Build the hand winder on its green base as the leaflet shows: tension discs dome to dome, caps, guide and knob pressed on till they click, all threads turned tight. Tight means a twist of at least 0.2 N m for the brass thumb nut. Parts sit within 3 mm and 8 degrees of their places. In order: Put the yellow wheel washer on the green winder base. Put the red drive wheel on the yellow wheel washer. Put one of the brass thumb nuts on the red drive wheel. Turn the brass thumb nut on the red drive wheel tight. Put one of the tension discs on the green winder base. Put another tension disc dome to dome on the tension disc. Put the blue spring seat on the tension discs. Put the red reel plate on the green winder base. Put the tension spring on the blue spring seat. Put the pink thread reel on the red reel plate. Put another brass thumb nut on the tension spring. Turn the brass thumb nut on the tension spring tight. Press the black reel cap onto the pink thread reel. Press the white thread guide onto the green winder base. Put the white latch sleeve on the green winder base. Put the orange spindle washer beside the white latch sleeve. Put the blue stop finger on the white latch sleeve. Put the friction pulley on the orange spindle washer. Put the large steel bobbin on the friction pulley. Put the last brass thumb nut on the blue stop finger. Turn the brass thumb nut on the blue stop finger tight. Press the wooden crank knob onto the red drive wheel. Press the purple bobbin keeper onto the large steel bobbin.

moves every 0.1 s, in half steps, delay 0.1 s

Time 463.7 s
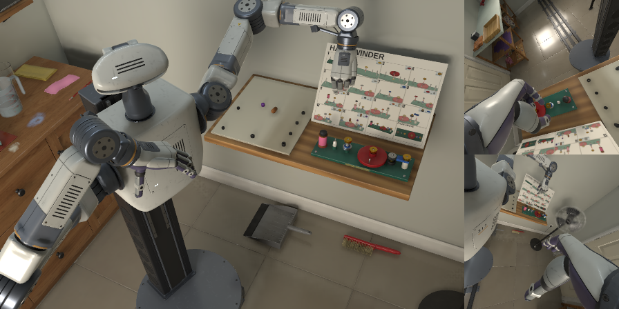C545 R442679418500600500583500556096t515488623i521606624m504606625r487607622l472604602e374679359 L559727557508595530535470589013t515473624i515433625m507457574r490460566l479461560e494676593

L430522568508540511500
L430526568508540511500
L433530567507540513500
L433532567507540513500
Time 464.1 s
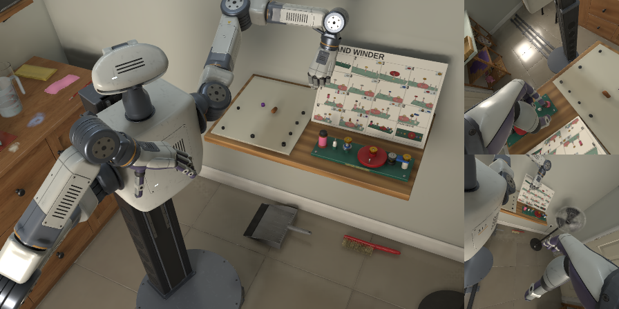C545 R442679418500600500583500556096t515488623i521606624m504606625r487607622l472604602e374679359 L547731569510594532557468576013t515473624i515433625m507457574r490460566l479461560e486676596

L434536563506540514500
L437540562506540514500
L441546560508540515500
L445548555508538515500
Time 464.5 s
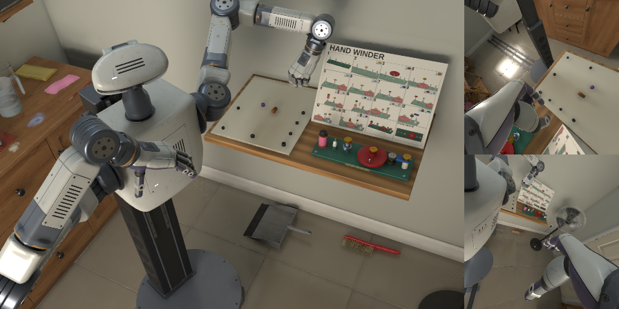C545 R442679418500600500583500556096t515488623i521606624m504606625r487607622l472604602e374679359 L535738581511594533578472556013t515473624i515433625m507457574r490460566l479461560e476676598

L450550551510538516500
L454552546512538517500
L460554540512538517500
L464556536512538517500
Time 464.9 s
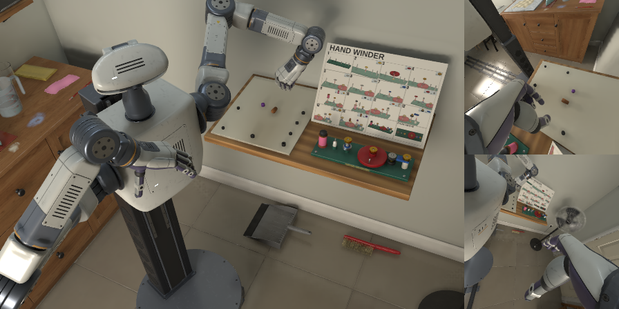C545 R442679418500600500583500556096t515488623i521606624m504606625r487607622l472604602e374679359 L525748592510593536592478531013t515473624i515433625m507457574r490460566l479461560e472675598

L470558532514538516500
L472558529514538516500
L477558524515536514500
L478558520516536513500
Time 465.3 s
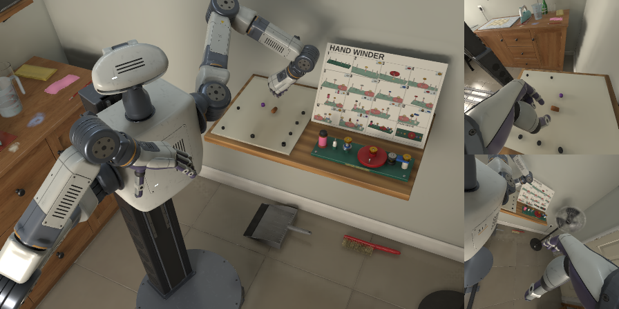C545 R442679418500600500583500556096t515488623i521606624m504606625r487607622l472604602e374679359 L518761599510590543599488501013t515473624i515433625m507457574r490460566l479461560e475675598

L482558518517538511500
L484556514516540508500
L485554512517538506500
L483552512516538504500
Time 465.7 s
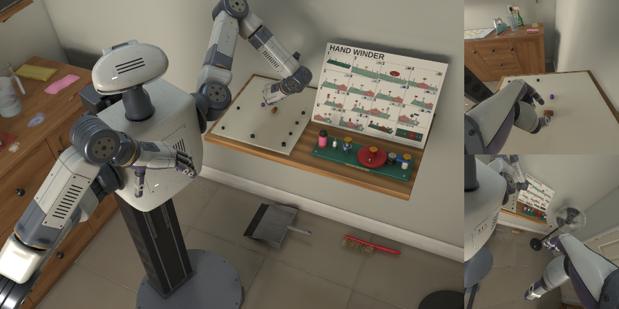C545 R442679418500600500583500556096t515488623i521606624m504606625r487607622l472604602e374679359 L516771602516586549597495477013t515473624i515433625m507457574r490460566l479461560e480675597

L483548512514538503500e531510496
L483542512511536501500
L487534507507530499500
L491528504505522498500
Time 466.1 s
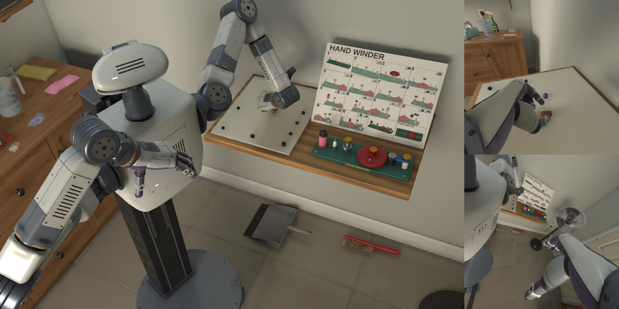C545 R442679418500600500583500556096t515488623i521606624m504606625r487607622l472604602e374679359 L513780604527581551589499454013t515473624i515433625m507457574r490460566l479461560e487676596

L496518503503514499500
hold
L500500500500502500500
hold
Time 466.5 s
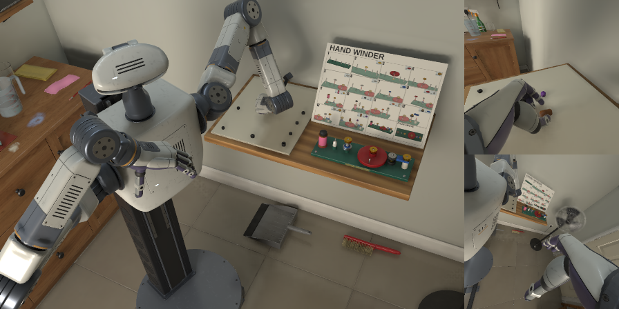C545 R442679418500600500583500556096t515488623i521606624m504606625r487607622l472604602e374679359 L512783605532580550584500446013t515473624i515433625m507457574r490460566l479461560e490677595

hold
hold
L501510498500498500500
L501518498499496502500
L501522498
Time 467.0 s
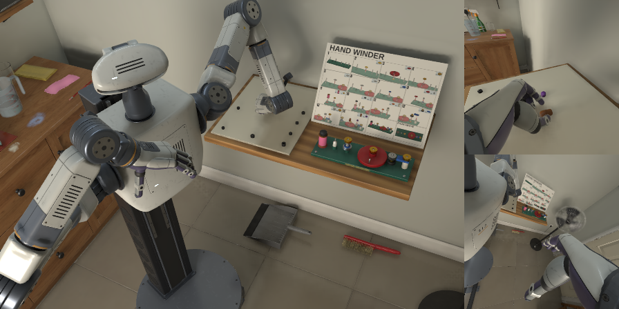C545 R442679418500600500583500556096t515488623i521606624m504606625r487607622l472604602e374679359 L512783605532580550584500446013t515473624i515433625m507457574r490460566l479461560e490677595

L502520501
L500516500
L500510500
hold
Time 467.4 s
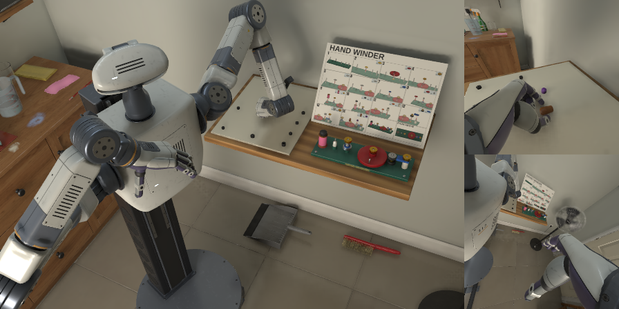C545 R442679418500600500583500556096t515488623i521606624m504606625r487607622l472604602e374679359 L512787605531581550585500447013t515473624i515433625m507457574r490460566l479461560e494680594

hold
Lt499496500i500505500
hold
Li500505500
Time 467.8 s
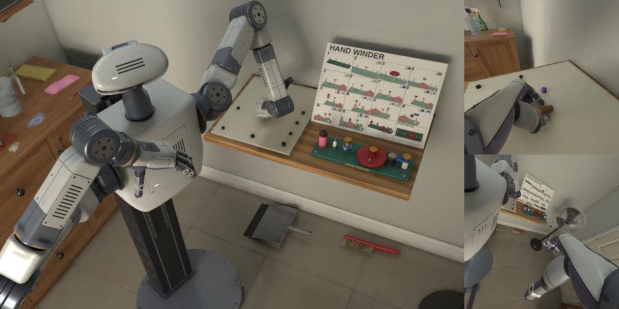C545 R442679418500600500583500556096t515488623i521606624m504606625r487607622l472604602e374679359 L512788605531581550585500447011t515472624i515435625m507457574r490460566l479461560e494681594

Lt500496500i501505500
Li501505500
Lt500499500i500501500
L500502500t500496499i500505498r500500499
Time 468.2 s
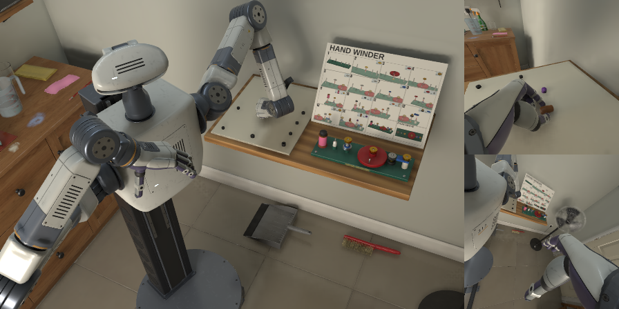C545 R442679418500600500583500556096t515488623i521606624m504606625r487607622l472604602e374679359 L512788605531581550585500447006t515469624i516439626m507457574r490460566l479461560e494681594

Lt500492498i501509497m500500497r500500497l500500497e496504504
Lt500494498i501507498l501500497
Lt500493498m500500497r500500497
Lt500494498i501505498m500500497r500500497l501499498
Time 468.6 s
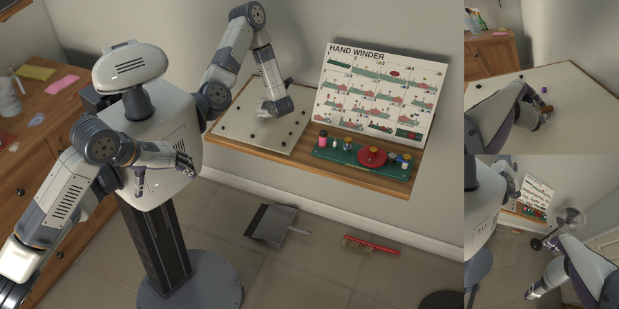C545 R442679418500600500583500556096t515488623i521606624m504606625r487607622l472604602e374679359 L512788604531581550585500447005t516469624i516441625m507457572r490460563l479461557e494681595

Lt500495499i501504499m500500497l500500498
Lt499495499m500500497r500500497l500500498
Lm500500497r500499498l500500498
L500494500
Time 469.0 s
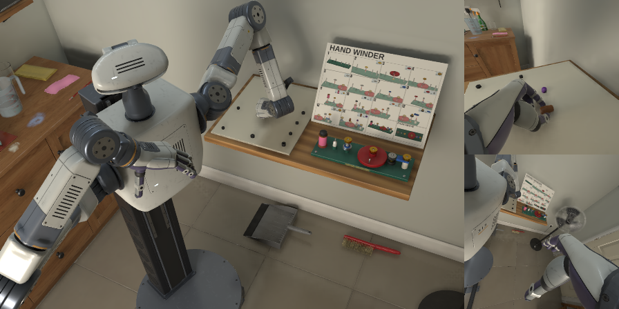C545 R442679418500600500583500556096t515488623i521606624m504606625r487607622l472604602e374679359 L512788604531581550585500447006t516469624i516440625m507457568r490460560l479460555e494681595

L500482500
L504472497499496502500
L508468493496488503500
L520466488490478506500
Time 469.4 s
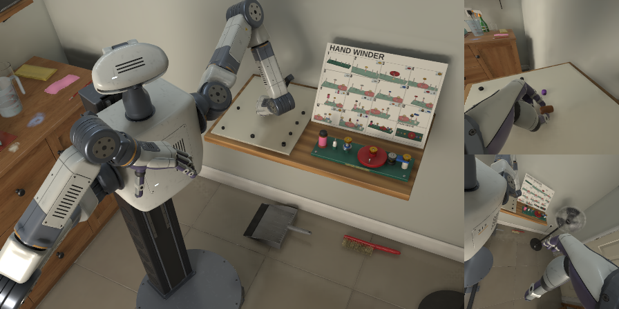C545 R442679418500600500583500556096t515488623i521606624m504606625r487607622l472604602e374679359 L513784604529581550586501449006t515469624i516440626m507457567r490459559l479460554e492679595

L533462483486472511500
L542458479481468515500t501495498i500505498m500499499r500499499l500499499e488506505
L546454476477468515500t502493498i501507498e493512505
L547450474473468513500t502492498i501508498m500499498r500499498l500499499e495514506
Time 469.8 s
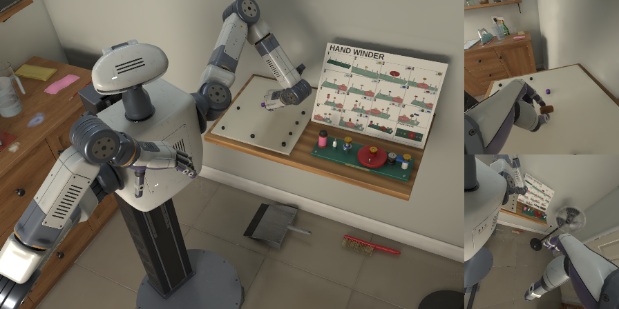C545 R442679418500600500583500556096t515488623i521606624m504606625r487607622l472604602e374679359 L518777600513588546594503466006t515469624i516440625m507456566r490459559l478460553e489678596

L548448472470470510500t501491498i501509497m500499498l500499498
L542454470470470505500t501490497i501510496m500500498r499499498
L537458472473468500500t502488497i502511496m500500498
L533462470475466496500
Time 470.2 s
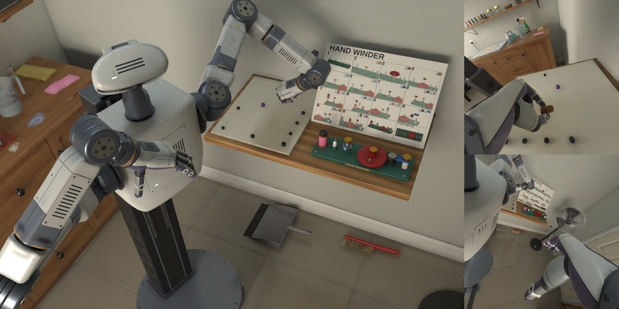C545 R442679418500600500583500556096t515488623i521606624m504606625r487607622l472604602e374679359 L526767594500596529599504486006t516469624i516441625m507455564r490458557l478458551e488680597

L528466471479464494500t501488497
L526470471480464490500
L523472471483462489500
L522474471484462487500t501491497i501509497r500499499
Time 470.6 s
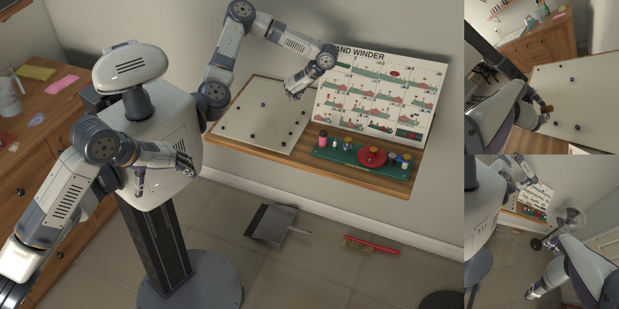C545 R442679418500600500583500556096t515488623i521606624m504606625r487607622l472604602e374679359 L532760587500599514599499510005t516468624i516441625m507455563r489457556l478458551e487682598

L519478471487462487500t501495499i500505499
L518480469489460486500t501496499i500504499m500500501r501500500
L518482469492460485500m500500502r500501501l501500501
L517482471494460486500r500501502l501501502
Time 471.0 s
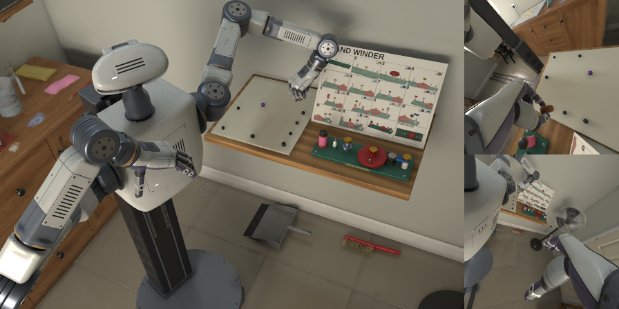C545 R442679418500600500583500556096t515488623i521606624m504606625r487607622l472604602e374679359 L536756581506600507593492537006t516469624i516440625m507455563r490457556l478458551e484683599

L517484471496460487500m500500502
L515486470496460485500
L516488468496460485500
L516488468498460486500
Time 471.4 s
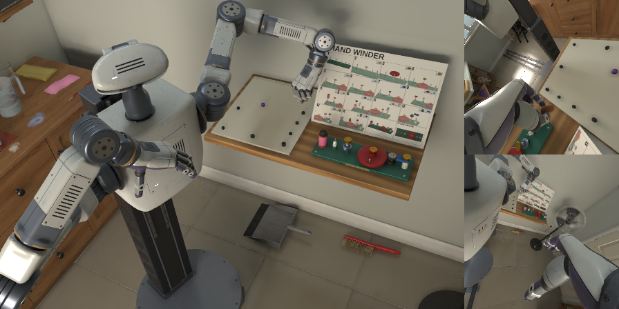C545 R442679418500600500583500556096t515488623i521606624m504606625r487607622l472604602e374679359 L540753575514599507578484561006t516469624i516440625m507455565r490458558l479459553e479683600

L518488469500460487500
L518490469502460487500
L518490469501458489500
L518490469503458490500
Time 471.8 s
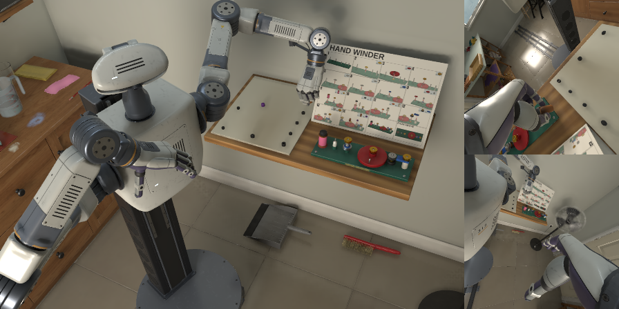C545 R442679418500600500583500556096t515488623i521606624m504606625r487607622l472604602e374679359 L544751569520597512557478579006t516469624i516440625m507455565r490458558l479459553e475683600

L519492467504458488500
L519492467505460489500
L518494469505460491500
L521494468505458491500t500496499
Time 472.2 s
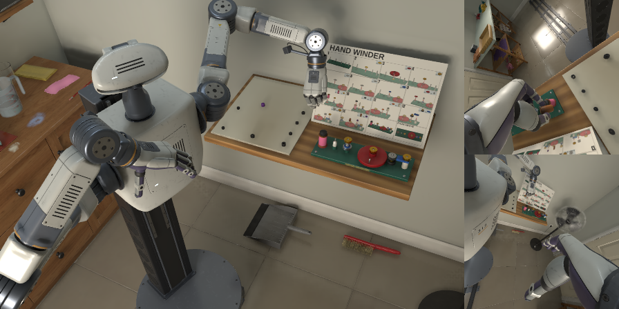C545 R442679418500600500583500556096t515488623i521606624m504606625r487607622l472604602e374679359 L547749563522595521530473591006t516469624i516440625m507455565r490458558l479459553e473681600

L521494468505458491500
L522494466506458492500r500500501
L523496467505458494500
L524498465505458494500
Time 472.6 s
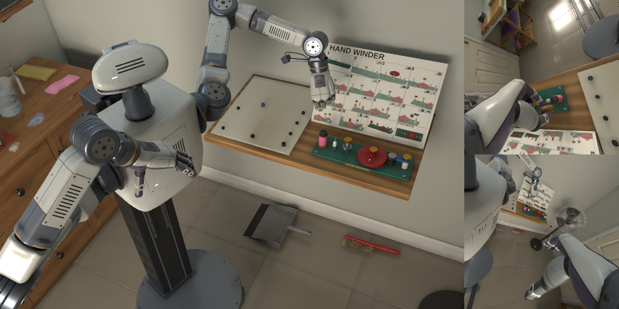C545 R442679418500600500583500556096t515488623i521606624m504606625r487607622l472604602e374679359 L552748557519593531501468595006t516469624i516440625m507455565r490458559l479459553e474676598

L524498465505458494500
L526498466506458496500t499495499
L526500466506458496500
L526502466504458496500
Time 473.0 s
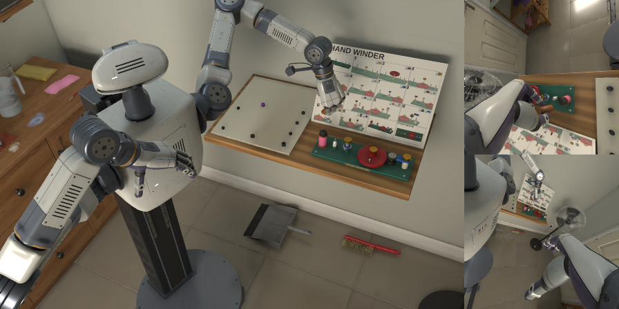C545 R442679418500600500583500556096t515488623i521606624m504606625r487607622l472604602e374679359 L556747551512591540474464590006t515469624i516440625m507455565r490458559l479459553e480669594

L526502466505458494500
L529502465504458496500
L531504464504458496500
L534506463505458494500
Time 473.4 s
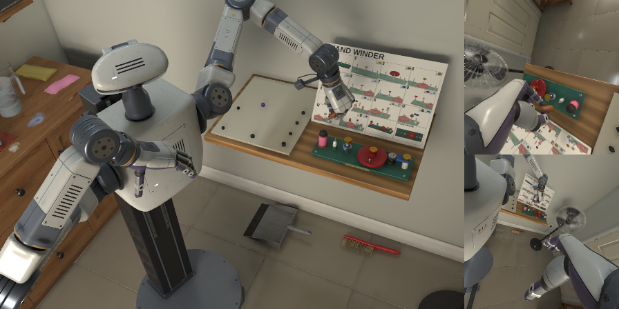C545 R442679418500600500583500556096t515488623i521606624m504606625r487607622l472604602e374679359 L561748544502589545449463577006t515469624i516440625m507455565r490458559l479459553e489663588

L537508463505456494500
L538510461506456492500
L540514457505458489500
L546522454507462486500
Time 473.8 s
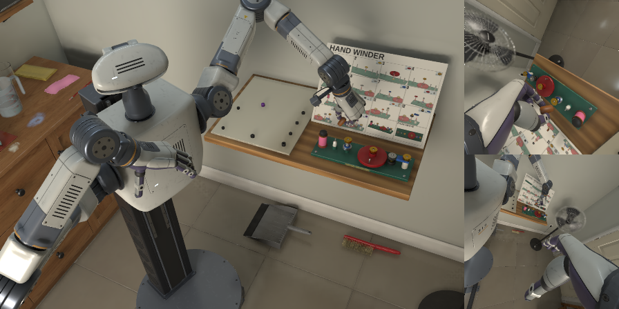C545 R442679418500600500583500556096t515488623i521606624m504606625r487607622l472604602e374679359 L569750535492587548425463554006t515469624i516440625m507455565r490458559l479459553e505662580

L552532450508466479500
L554544451512478472500t502495498
L548552457514496464500t502493498i501507498r500500499
L539554468514510462500t501492498i501508498m500500499r500500498l500499499
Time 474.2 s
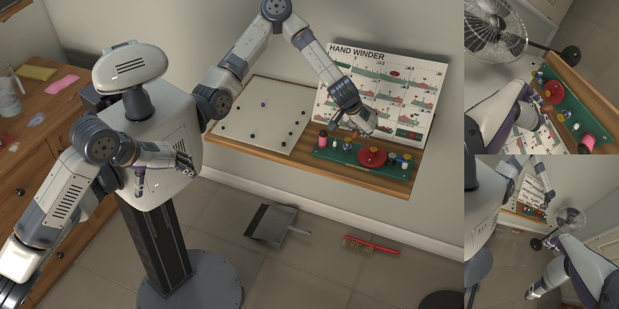C545 R442679418500600500583500556096t515488623i521606624m504606625r487607622l472604602e374679359 L578756527496585552413472539006t515469624i516440625m507455565r490458559l479459553e516669575

L526550480514522464500t501491498i502509497m500500498r500499498
L518546487513526466500t501490497i502510496r500499498l500499498
L513546491512528468500t501489497i502512496
L513546493514524469500i501511496
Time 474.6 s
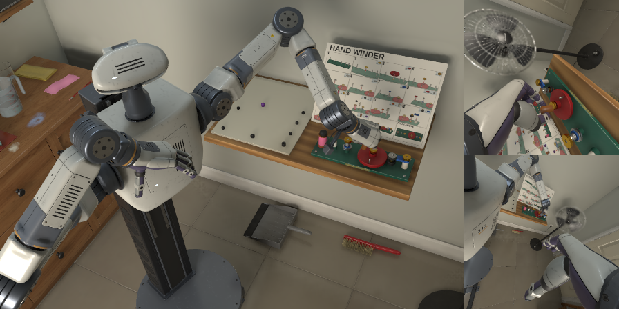C545 R442679418500600500583500556096t515488623i521606624m504606625r487607622l472604602e374679359 L585765524523578558414489549005t516468624i516440625m507455564r490457557l478458551e524680573

L513544491513518471500
L513538488513508475500t501490497i502510497m499500499
L513526488512498481500t500491498i501508498
L508516493510494489500t500495499i500504499
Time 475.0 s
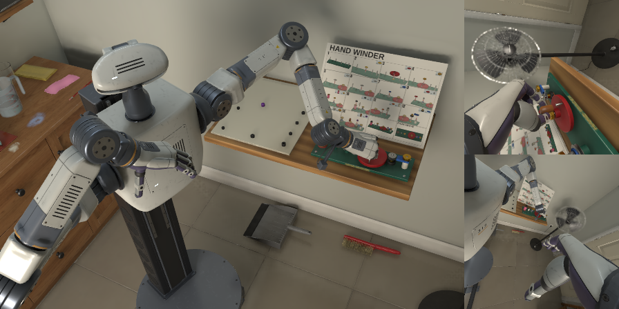C545 R442679418500600500583500556096t515488623i521606624m504606625r487607622l472604602e374679359 L588773522542567561418499557005t516468624i516440625m506455563r490457556l478458551e527693574

Lt500496499i500504499m500500501l500500501
L501500498501498498500m500500502r500501501l501501501
Lr500501502l501501502
L500500500m500500502
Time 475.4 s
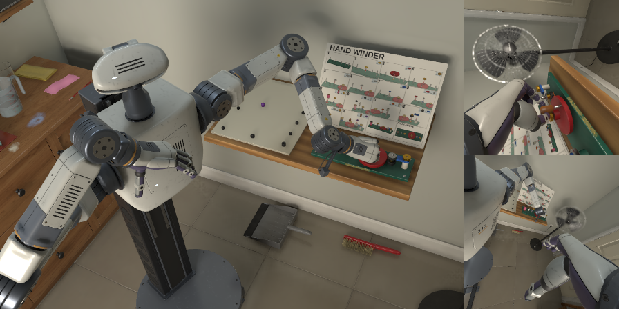C545 R442679418500600500583500556096t515488623i521606624m504606625r487607622l472604602e374679359 L589774521542564564416500554006t515469624i516440625m506455564r490458557l478459552e527705575

hold
hold
L500502500
L502506501
L503508499
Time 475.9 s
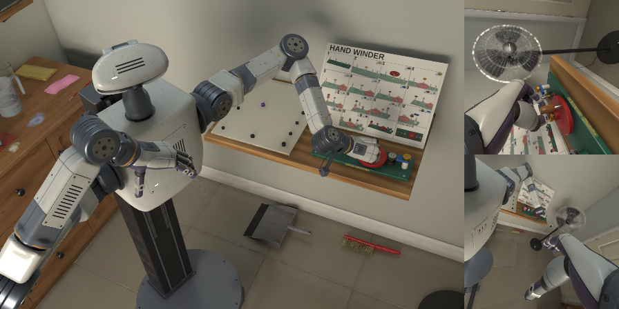C545 R442679418500600500583500556096t515488623i521606624m504606625r487607622l472604602e374679359 L589774521542564564416500554006t515469624i516440625m506455565r490458558l479459553e527705575

L502510501
L500508500
L500508500
L500508500
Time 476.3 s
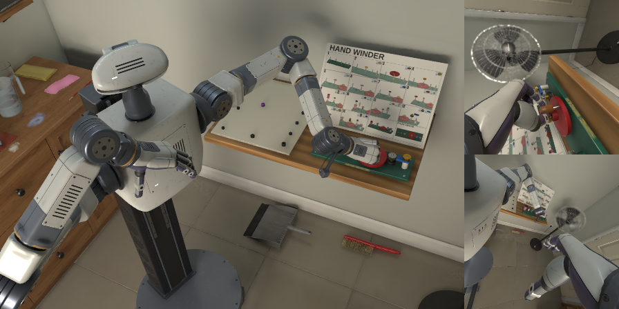C545 R442679418500600500583500556096t515488623i521606624m504606625r487607622l472604602e374679359 L589776521542564564416500554006t515469624i516440625m506455565r490458558l479459553e527707575

L500510500
L500512500
L500514500
L500512500
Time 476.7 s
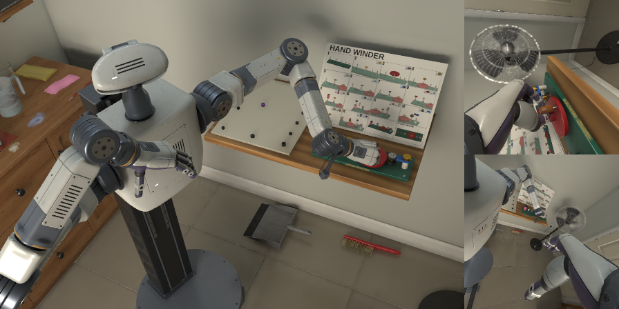C545 R442679418500600500583500556096t515488623i521606624m504606625r487607622l472604602e374679359 L589778521542564564416500554006t515469624i516440625m506455565r490458558l479459553e527710575

L500510500
Lt500497499i500503499
Lt500499500i500501500
Lt500502500i500498500
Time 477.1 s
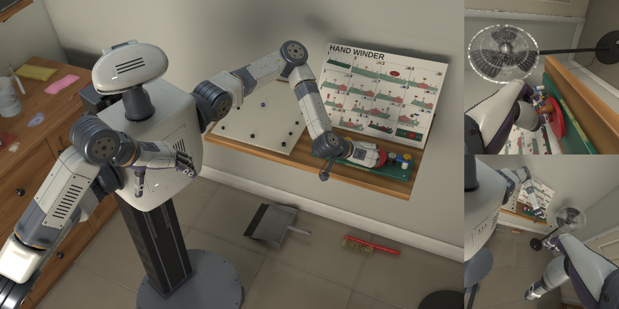C545 R442679418500600500583500556096t515488623i521606624m504606625r487607622l472604602e374679359 L589780521542564564416500554006t515469624i515440625m506455565r490458558l479459553e527711575

Lt500504500i500496500
hold
Li499496500m500500501r500500501l500500501
Lt500500501m500502503r500500502l500500502
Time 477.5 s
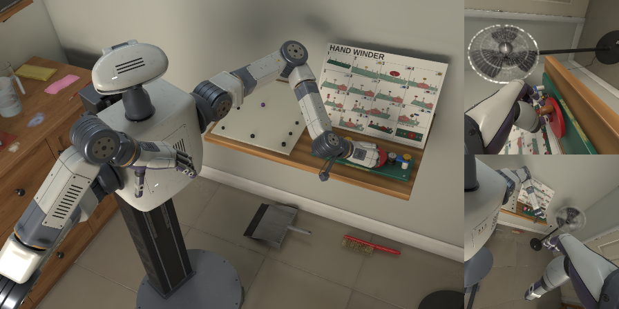C545 R442679418500600500583500556096t515488623i521606624m504606625r487607622l472604602e374679359 L589780521542564564416500554011t515472624i516436625m506455565r490458558l479459553e527711575

Lt500499500m500501505l500500503
Li500499500m500499504r500500502l500500503
Lt500500499m500499504r500500502
Lt500501500m500500502l500500502
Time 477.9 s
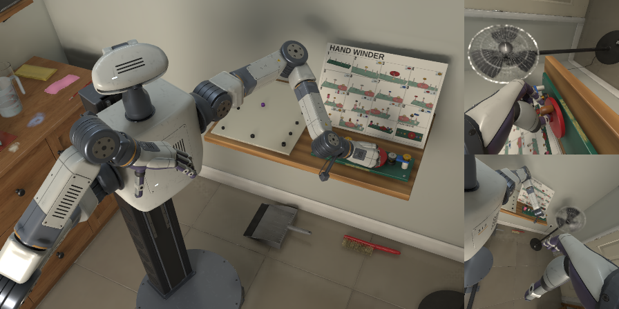C545 R442679418500600500583500556096t515488623i521606624m504606625r487607622l472604602e374679359 L589780521542564564416500554012t515472624i515433626m506456570r490458561l478459556e527711575

Lm500500502r500500502
Lm500500502
Lr500500502l500501501
L500492500m500500502
L500482500
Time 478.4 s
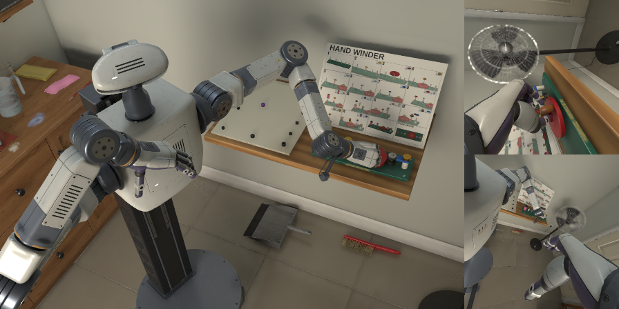C545 R442679418500600500583500556096t515488623i521606624m504606625r487607622l472604602e374679359 L589780521542564564416500554013t515473624i515433626m507456573r490458564l478460558e527711575

L500474500r500501501l501500501
L498476499
L500484500l501501501
Lr500501501
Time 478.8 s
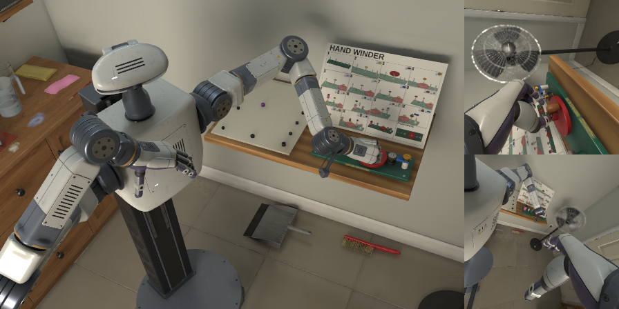C545 R442679418500600500583500556096t515488623i521606624m504606625r487607622l472604602e374679359 L589775521542564564416500554013t515473624i515433626m507456574r490459565l479460559e527706575

hold
L500500500
hold
Li500499500
Lt500507502i500491502m499500508
Lt500520502i502478502m498494527
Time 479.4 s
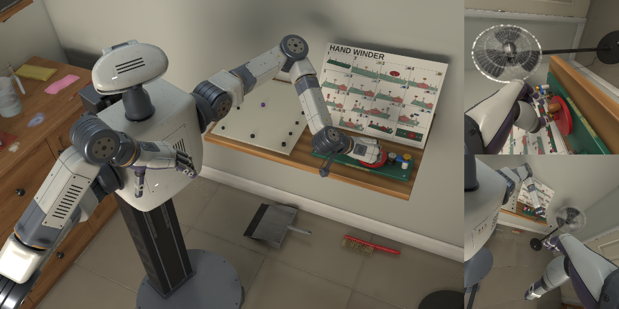C545 R442679418500600500583500556096t515488623i521606624m504606625r487607622l472604602e374679359 L589775521542564564416500554014t515473624i515433626m507456574r490460566l479461560e527706575

Lt500532500i506469500m497469545
Lt500531497i506474498m499447542
Lt500521496i507482496m498449522
Lm503468504
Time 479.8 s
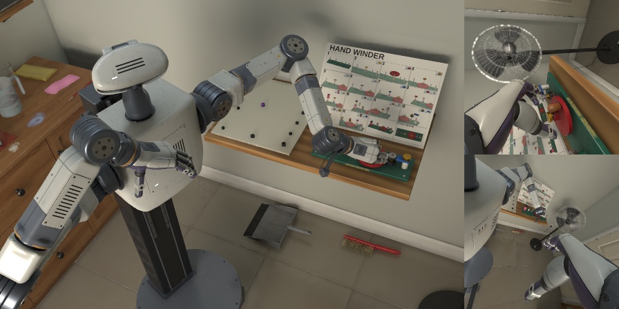C545 R442679418500600500583500556096t515488623i521606624m504606625r487607622l472604602e374679359 L589775521542564564416500554082t515506625i521400626m503418625r490460566l479461560e527706575

Lm503484499
hold
hold
Lm500499500
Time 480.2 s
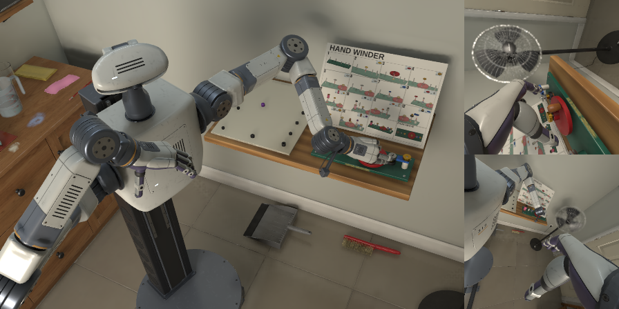C545 R442679418500600500583500556096t515488623i521606624m504606625r487607622l472604602e374679359 L589775521542564564416500554096t515512623i524398626m506394625r490460566l479461560e527706575

hold
hold
hold
hold
Li500496499
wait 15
L500494500
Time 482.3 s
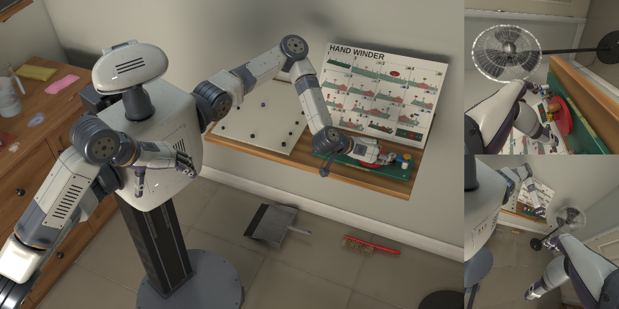C545 R442679418500600500583500556096t515488623i521606624m504606625r487607622l472604602e374679359 L589775521542564564416500554096t515512623i524394624m506394625r490460566l479461560e527706575

L500488500499500502500
L499482497493500505500
L497478496486500511500
L496468494478498518500
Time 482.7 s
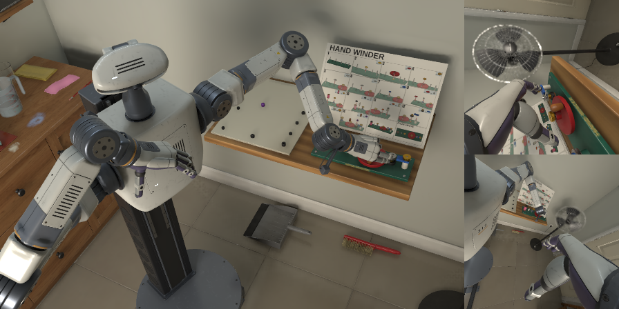C545 R442679418500600500583500556096t515488623i521606624m504606625r487607622l472604602e374679359 L589773521541567562416500554096t515512623i524394624m506394625r490460566l479461560e527702575

L493458492471498521500t500489502i500508501m500506500
L493452492471502526500t500482502i500514501m500512500
L495454497474506529500i500514500m500512500
L503464499477512533500t500488500i500511500m500512500
